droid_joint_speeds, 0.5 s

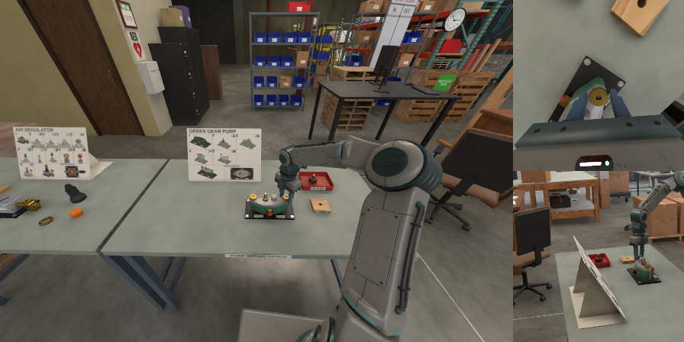R joints 27 40 54 98 -38 62 -94, 572 82 86, 1 -3 -100, -73 -68 2, 41. Torso joints 485. Camera 10 159 651, 80 8 -60, 10 -99 0

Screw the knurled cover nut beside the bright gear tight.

[-0.05, -0.05, -0.10, 0.01, 0.08, -0.05, 0.25, 0.78, 0.000]
